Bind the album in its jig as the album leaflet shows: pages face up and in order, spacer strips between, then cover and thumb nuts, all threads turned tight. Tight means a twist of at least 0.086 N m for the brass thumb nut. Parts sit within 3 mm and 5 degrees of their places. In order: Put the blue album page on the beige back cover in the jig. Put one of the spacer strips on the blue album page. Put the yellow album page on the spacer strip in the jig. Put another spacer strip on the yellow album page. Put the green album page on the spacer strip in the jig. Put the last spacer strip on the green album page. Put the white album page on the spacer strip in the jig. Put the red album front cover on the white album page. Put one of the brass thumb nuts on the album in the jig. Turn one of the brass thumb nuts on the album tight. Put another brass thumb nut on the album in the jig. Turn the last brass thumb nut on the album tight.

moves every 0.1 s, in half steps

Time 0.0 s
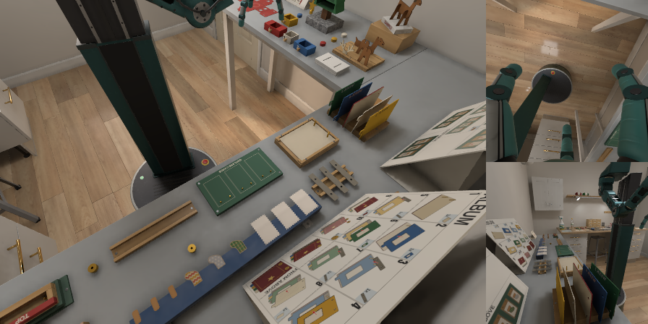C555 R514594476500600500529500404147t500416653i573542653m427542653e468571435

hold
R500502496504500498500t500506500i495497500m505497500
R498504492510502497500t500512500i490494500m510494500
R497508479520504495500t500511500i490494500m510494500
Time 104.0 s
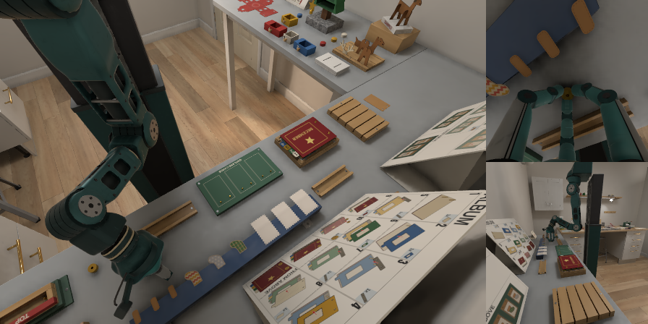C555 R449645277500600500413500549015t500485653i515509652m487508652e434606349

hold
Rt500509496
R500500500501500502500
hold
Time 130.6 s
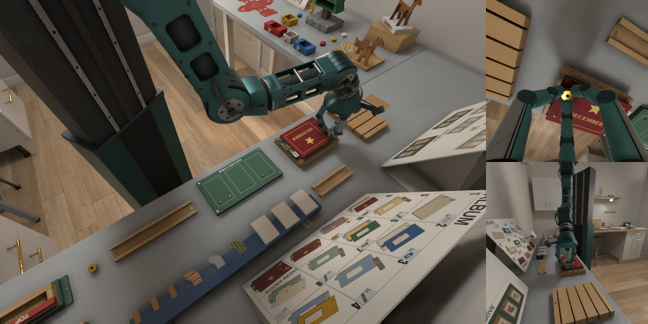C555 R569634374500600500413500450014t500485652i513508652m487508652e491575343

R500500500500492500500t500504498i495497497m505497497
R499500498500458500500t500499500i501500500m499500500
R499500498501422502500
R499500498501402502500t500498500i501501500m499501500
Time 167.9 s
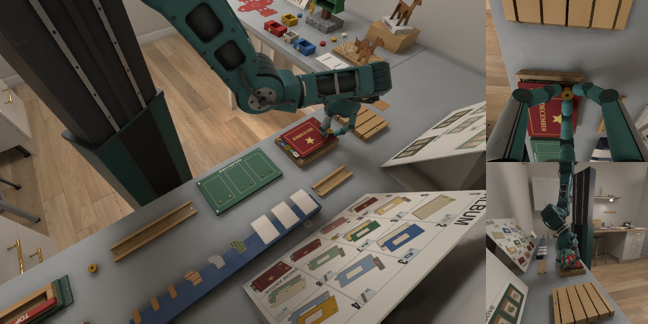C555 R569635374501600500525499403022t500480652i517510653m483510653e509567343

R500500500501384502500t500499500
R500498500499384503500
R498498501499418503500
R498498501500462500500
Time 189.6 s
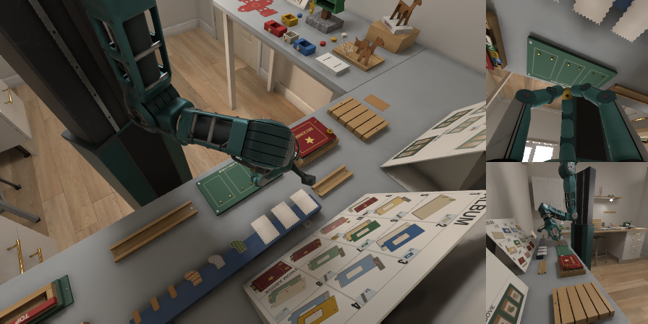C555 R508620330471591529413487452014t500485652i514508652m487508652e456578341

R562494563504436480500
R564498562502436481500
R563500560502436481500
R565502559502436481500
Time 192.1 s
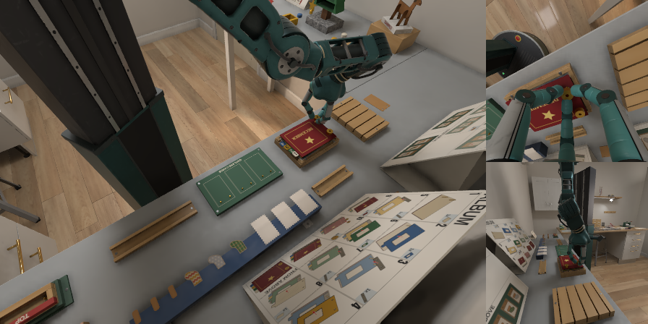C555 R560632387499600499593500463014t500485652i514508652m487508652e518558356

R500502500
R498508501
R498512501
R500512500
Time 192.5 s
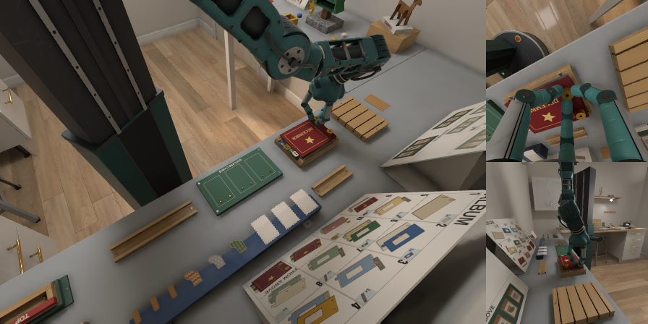C555 R560633387499600499593500462014t500485652i514508652m487508652e518558356

R500508500
hold
hold
R500502500500538500500i489492494
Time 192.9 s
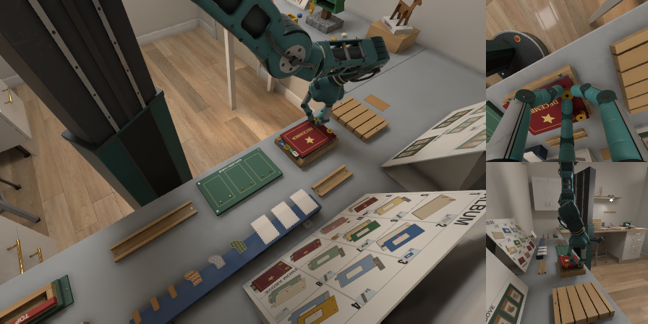C555 R560634387499600499593500462014t500485652i514508652m487508652e519557356

R500504500499578498500t500508496i489492493m511494494
R500502500499598498500i489492493
R500502500499600498500i489492493
R500502500502600499500i489492493
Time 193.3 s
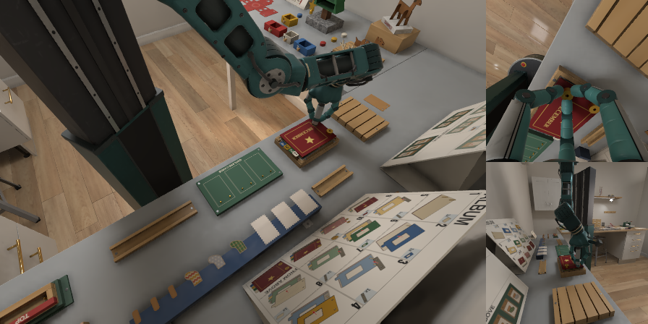C555 R560634387500600499554499416014t500485652i513508652m487507652e509566350

R500502500502600499500i489492493
R500502500499600498500i489492494
R500502500499600498500i489492494
R499502498499600498500i489492494
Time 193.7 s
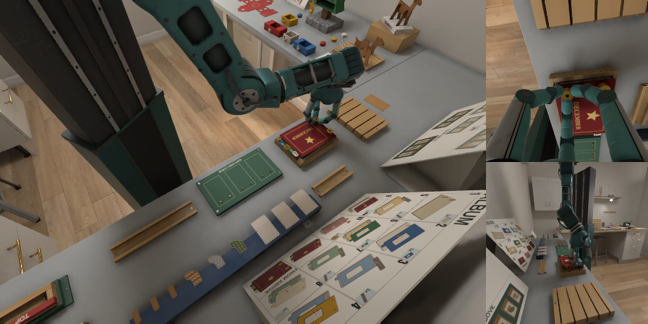C555 R560634387499600499495499400014t500485651i514508652m487507652e497573346

R499502498499600498500i489492494
R500502500499600498500i488492494
R500502500499594498500i488492494
R500502500501560497500i488492493
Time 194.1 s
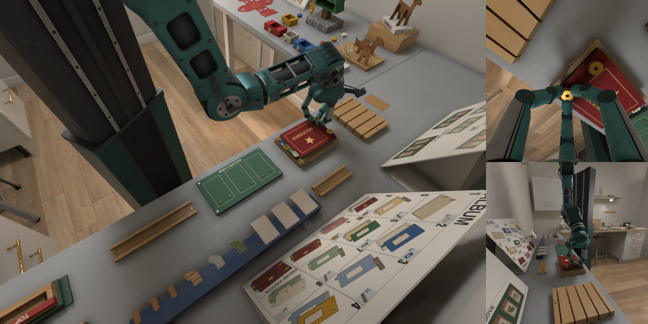C555 R560634387499600500426499433014t500485651i514508652m487507652e489575346

R500502500501524497500i488492493
Ri488492493
Ri489492493
Rt500506498i491494495m508496496
R500500500t500502500i497498499m503498499
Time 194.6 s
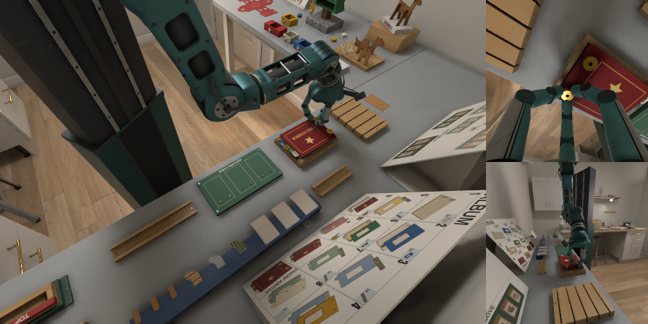C555 R560634387500600500419500441014t500485651i514508652m487507652e488576346

R502498499500492500500t500499500i501500500m499500500
R501500497500458500500m499501500
R499500498500420500500t500498499i501501499m499501499
R500500500500396500500t500498500i502501500m498501500
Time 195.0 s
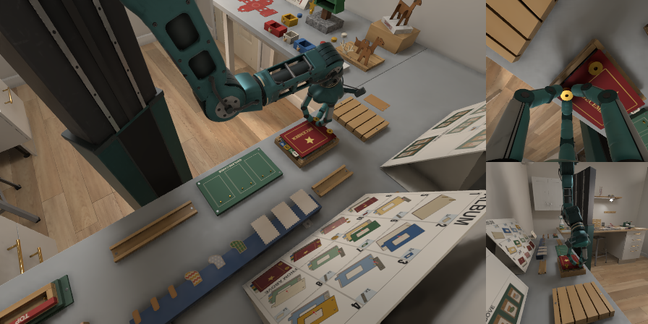C555 R560634387500600499439499421018t500482652i515509652m485508652e490575345

R503498501502386499500m498501500
R503498501503382501500t500499500
R503498501501382502500i501501500
R503498501500384500500t500499500m499501500
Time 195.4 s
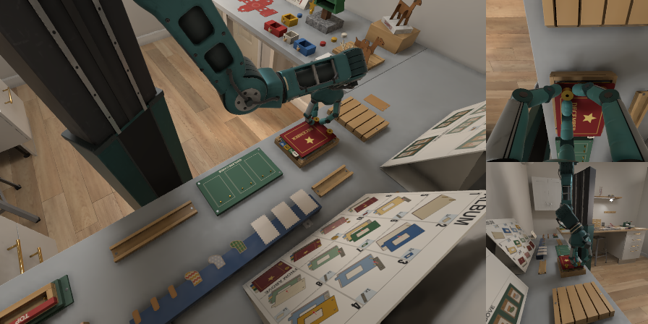C555 R560634387500600500507500400021t500481652i517510652m484509652e501571347

R502500499500384500500t500499500i501501500m498501500
R502500499501384502500
R500498500501384502500
R500498500500384500500t500499500
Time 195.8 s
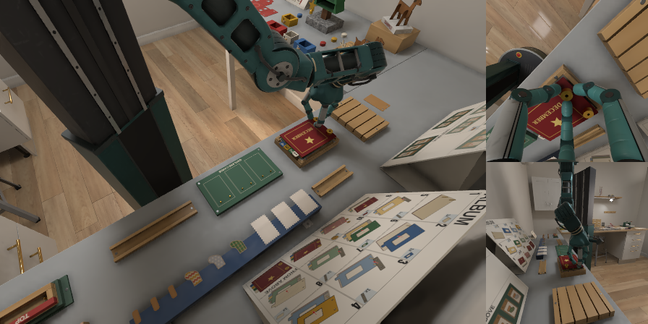C555 R560634387500600501578500438024t500480652i518510652m482510652e515561353

R501498502498386501500
R501498502498420501500t500499501
hold
hold
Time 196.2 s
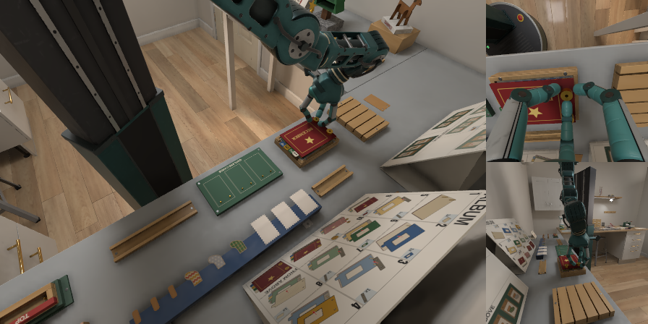C555 R560634387500600501600500500025t500479653i518510652m482510652e522553360

R499498498500500500500
hold
R500500500
hold
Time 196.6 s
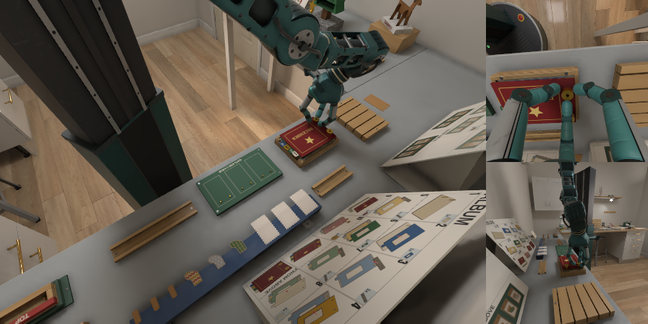C555 R560634387500600501600500500025t500479653i518510652m482510652e522553360

Rt500502500i499500501
Rt500506500i496498501m503498501
Ri496498500
Rt500506499i495497499m504498500
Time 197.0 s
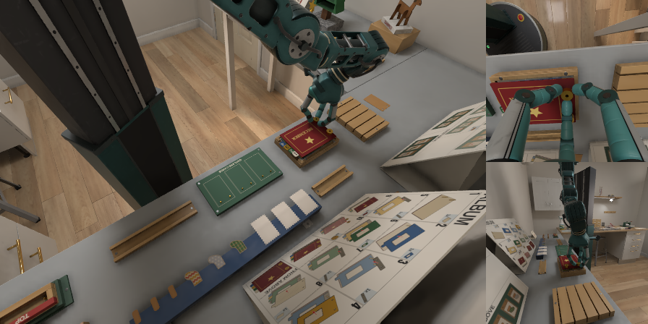C555 R560634387500600501600500500019t500483653i515509653m484509653e522553360

Rt500501500i495497500m505497500
Ri499499500m503498500
Rt500505498i495497497m505497497
Rt500509496i491495494m509495494
R500500500500502500500
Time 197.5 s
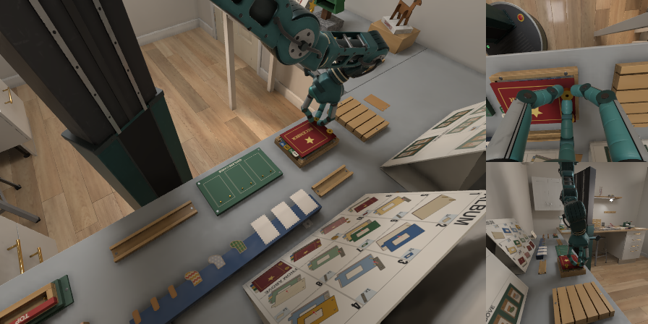C555 R560634387500600500600500500014t500485653i513508652m486508652e522553360

R500500500499538498500
R502500499499582498500
R500500500500610500500
R500500500502616499500t500509496i490494495m510494495
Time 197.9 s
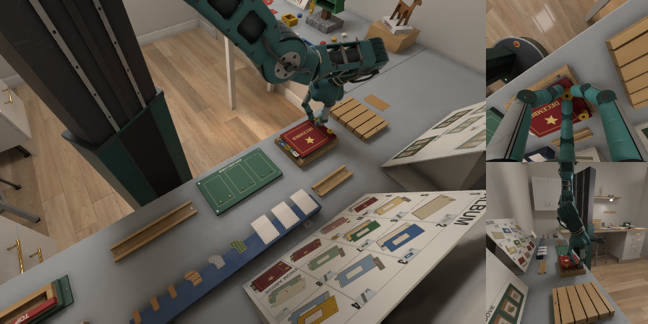C555 R560634387500600500583500444014t500485653i513508652m486508652e517560355

R499500498502618499500t500510495i489493494m511493494
R499500498500616500500i488493494m512493494
R500500500500616500500
R500500500500616500500
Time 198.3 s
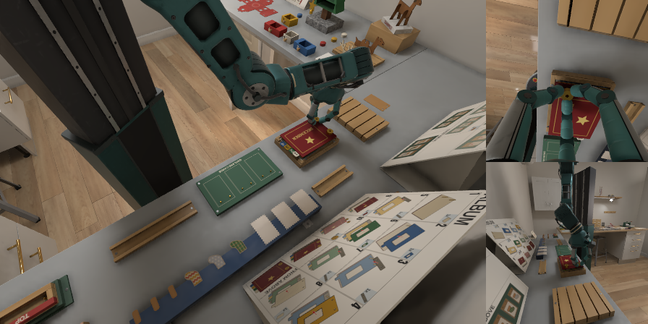C555 R561634387500600500514500401014t500485652i513508652m486508652e503570348

R499500498500616500500
R499500498499616498500
R497500499499612498500
R497500499499606498500
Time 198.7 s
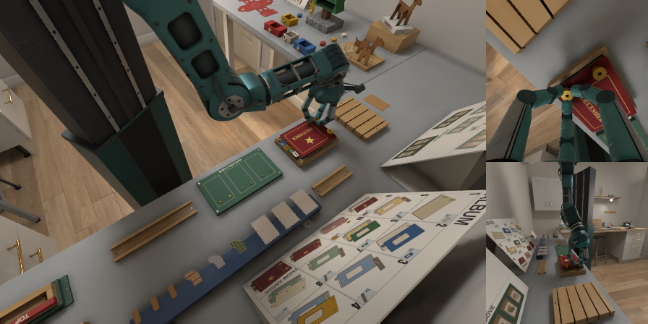C555 R560634387499600500445499416014t500485652i513508652m486508652e491575345

R500500500501580497500
R501500502501540497500
hold
hold
hold
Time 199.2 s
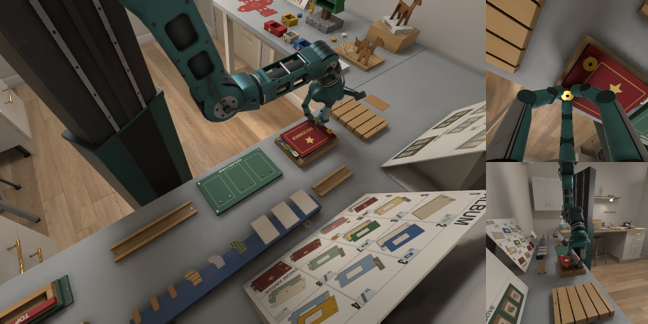C555 R561634387501600501419501441014t500485652i513508652m486508652e487576345

R500500500t500505498i494496497m506496497
R500500500498494501500t500500501i499500500m501500500
R500500500498460501500t500499500i501500500m499500500
R500502500498424501500t500499500i501501500m499501500
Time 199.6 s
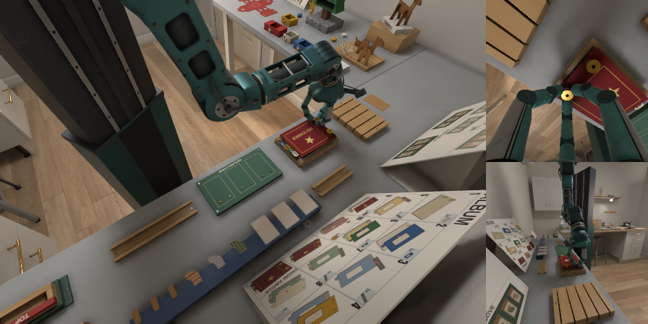C555 R560634387500600499426500433016t500484653i515508653m485509653e488576345

R500502500500404500500t500498499i502501499m498501499
R501500502501400502500t500498499i502501499m498501499
R502500499501400502500t500497499i502501499m498501500
R502498499501400502500i502501500
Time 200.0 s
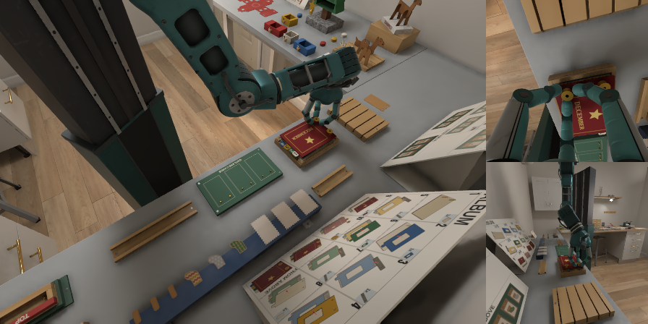C555 R560634387500600499496499400022t500481652i517510652m483510652e496573346

R500498500501400502500
R503498501500400500500
R503500501500400500500
R500500500501400502500
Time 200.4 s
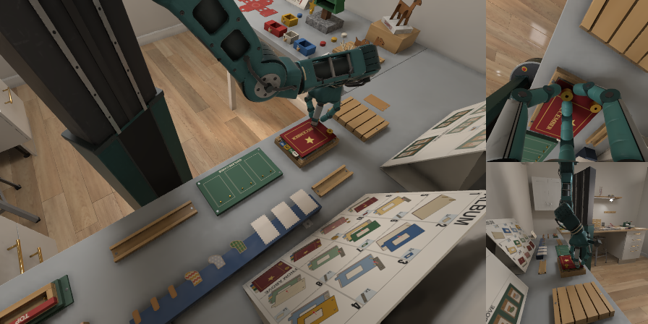C555 R561634387501600500555499417023t500480652i518510652m483510652e508566350

R500500500499400503500
R502498499498400501500
R501498502498402501500
R499498503501408502500
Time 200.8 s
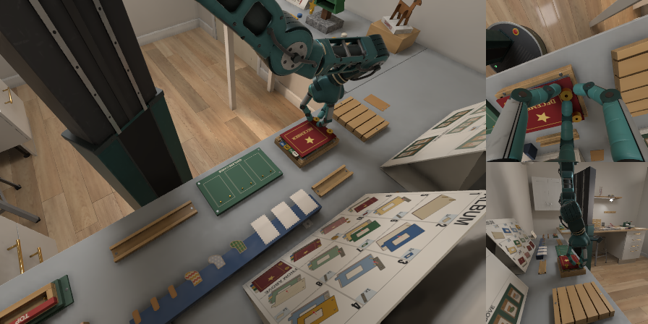C555 R561634387501600500598499482023t500480652i518510652m483510652e519557357

R498498501501440502500
hold
hold
hold
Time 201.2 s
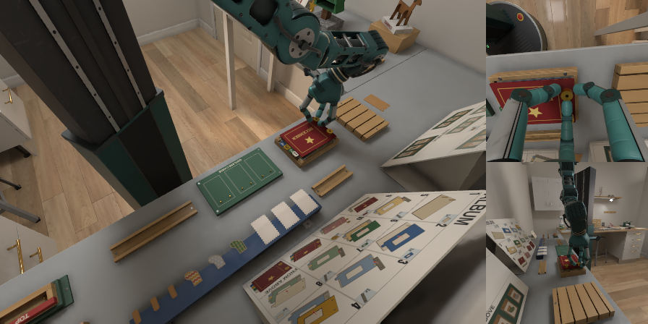C555 R560634387500600500600500500023t500480652i518510652m483510652e522553361

Rt500504500i496498500m504498500
hold
Ri496498500m504498500
Rt500504501i496498500m500500499
Rt500499500i496498500m500500499
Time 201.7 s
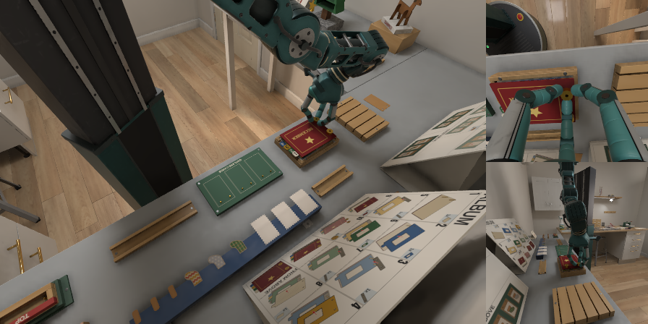C555 R560634387500600500600500499017t500484653i514508653m485509653e522553361

Rt500501499i498499499m503498499
Rt500504497i494497496m508495497
Rt500507497i492495495m511494495
R500500500500524500500
R500500500499568498500m509495496
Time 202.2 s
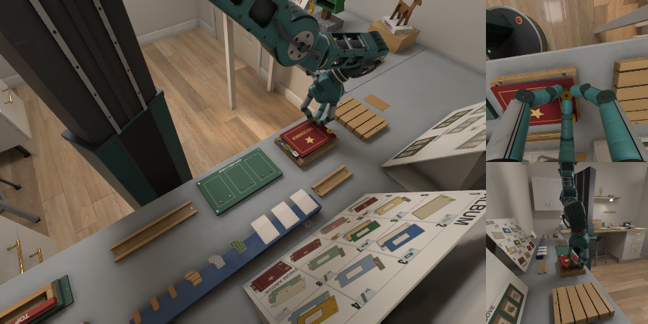C555 R561634387500600500599500487014t500484652i513507652m486508652e522553360

R500500500499602498500
R500500500502616499500t500507497
R500500500502618499500t500508496i491495495m510494494
R500500500502618499500t500509496i490494494m512493494
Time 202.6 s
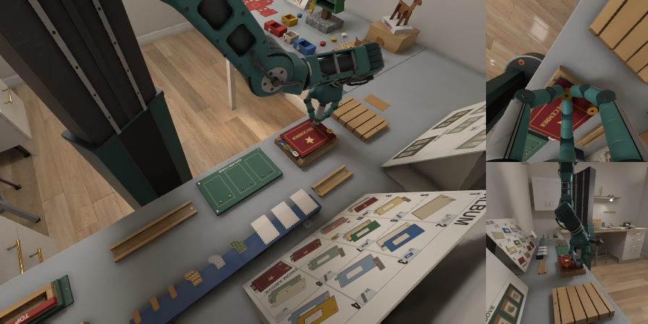C555 R561634387501600499567499425014t500484652i513507652m486508652e511564351

R500500500502616499500i489494494m512492493
R500500500502616499500
R500500500499616498500
R500500500499616498500
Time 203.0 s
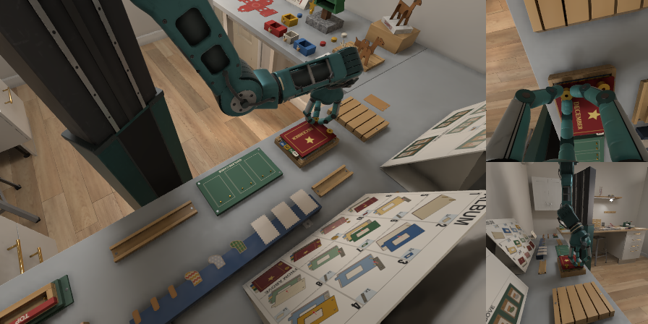C555 R560634387500600499479499402014t500484652i513507652m486508652e497573346

R500500500501614497500
R501500502501608497500
R501500502501592497500
R501500502501554497500
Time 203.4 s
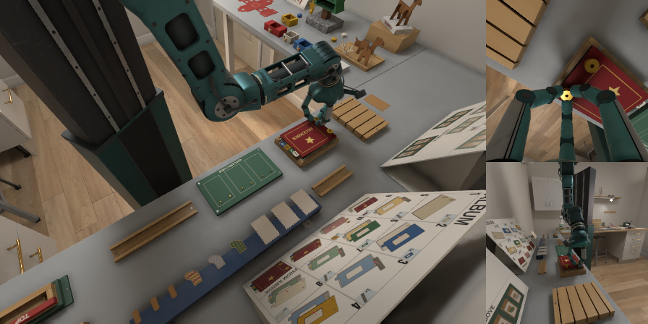C555 R560634387500600500424500435014t500485652i513507652m486508652e488576345

R501500502
hold
hold
Rt500505497i493496496m508495496
R501500502499492503500t500501499i498499499m502499499
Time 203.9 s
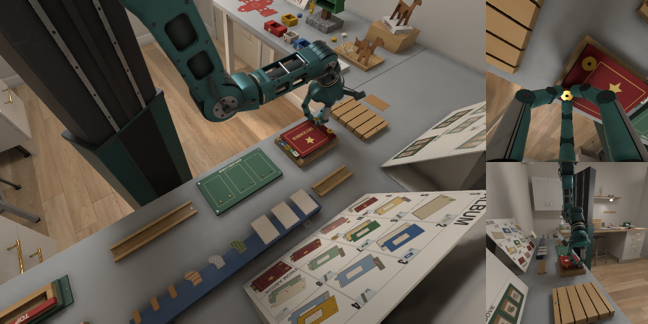C555 R560634387501600500419501442014t500485652i513507652m486508652e487576345

R500500500499456503500t500499500i501500500m499500500
R500500500499418503500t500499500m499501500
R500500500501394502500t500498500i501501500m498501500
R500500500501386502500t500498500i502501500m498501500
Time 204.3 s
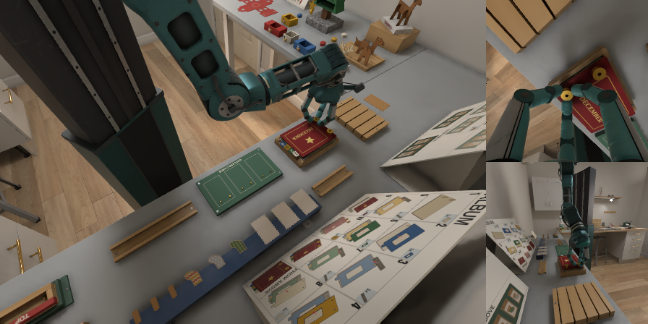C555 R560634387500600499455499411018t500482652i515509652m485509652e492575345

R500500500501382502500t500498500
R502500499501382502500
R502500499501384502500i502501500m499501500
R500498500501384502500t500499500
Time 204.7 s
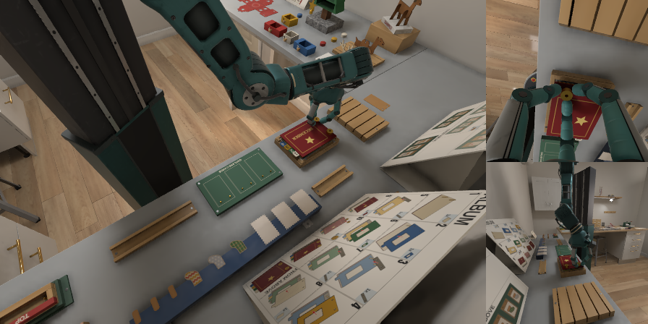C555 R561634387501600499527499404021t500481652i516509652m483510652e505569348

R500498500499384503500t500499501
R500498500499382503500
R500500500499382503500
R499498503498386501500
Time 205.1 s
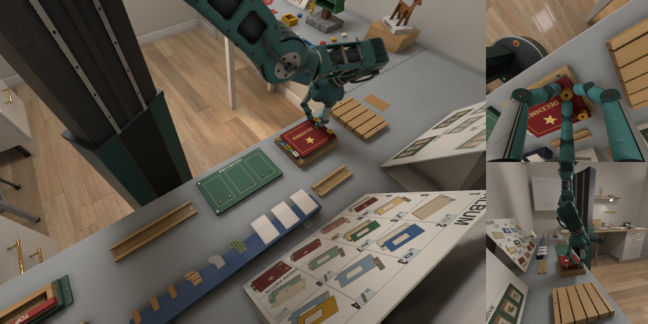C555 R561634387501600500594499465024t500480653i518510652m482510652e518558356

R498498501498422501500
R498498501498466501500
hold
hold
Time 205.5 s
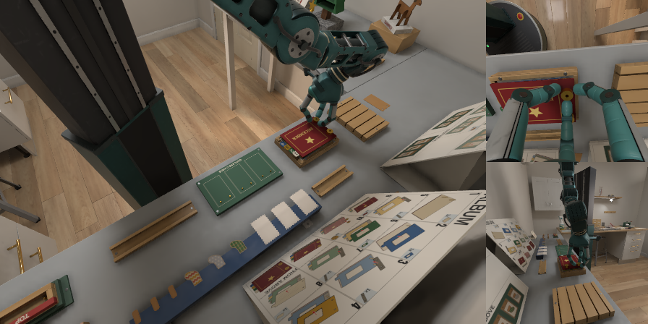C555 R560634387500600500600500500024t500480653i518510652m482510652e522553361

R502500499500500500500
hold
Rt500505500i496498500m504498500
Rt500506500
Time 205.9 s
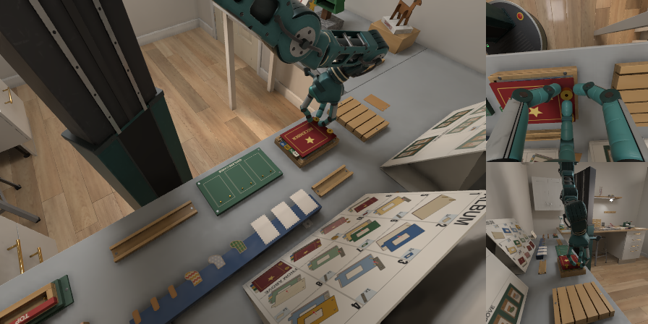C555 R561634387500600500600500500022t500481653i517510652m483510652e522552361

Rt500506500i496498500m504498500
Rt500500499i496497500m505497500
Ri496497500m500500499
Rt500506498i496498498m504498498
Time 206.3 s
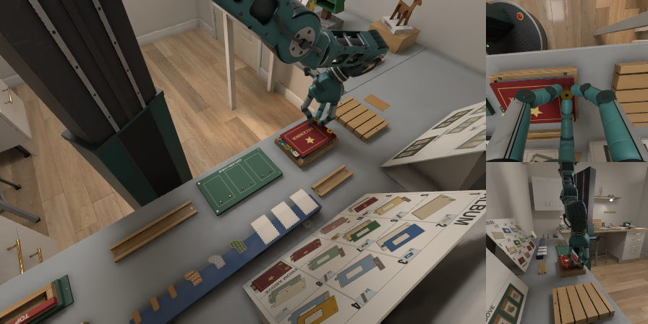C555 R561634387500600500600500500016t500483653i514508653m486508653e522552361

Rt500510497i492496495m508495495
Rt500510496m510494495
R500500500500518500500t500509496i492495495m509494495
R500500500500560500500
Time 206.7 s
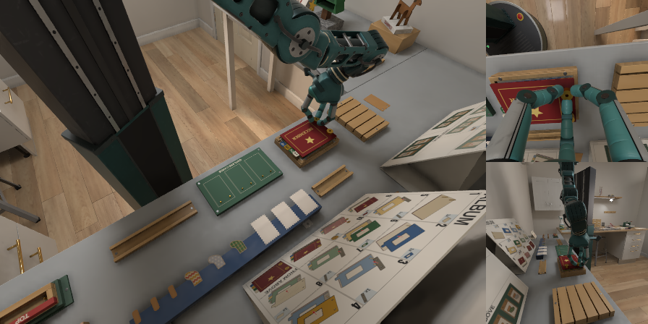C555 R560634387500600499600500496014t500485653i513508652m486508652e522553360

R502500499501598497500
R502500499501614497500
R500500500502616499500t500510496i490494495m510494495
R500500500502616499500t500511495i489493494m512493494
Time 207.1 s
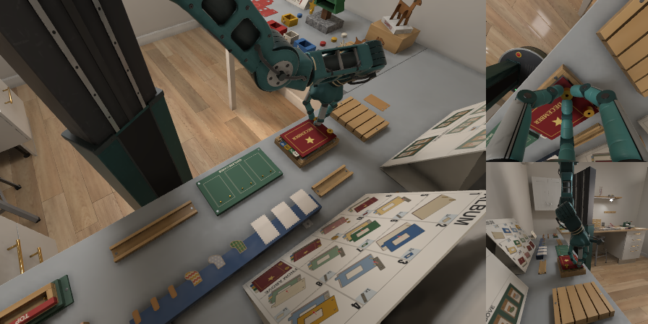C555 R561634387500600499570499429014t500485653i513508652m486508652e512564352

R500500500502618499500m512492493
R500500500499616498500
R500500500499616498500
R500500500501616497500
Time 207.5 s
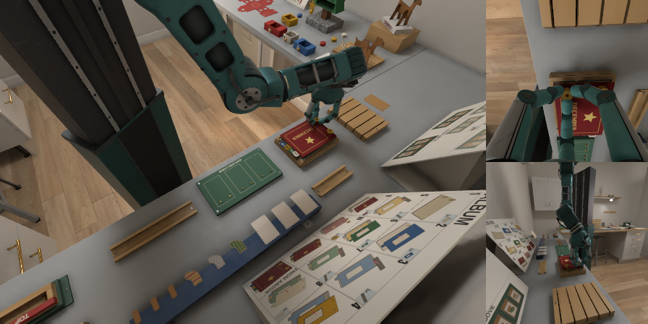C555 R561634387500600499504499400014t500485653i513508652m486508652e498572346

R500500500501614497500
R500500500501610497500
R500500500501598497500
R501500502501562497500
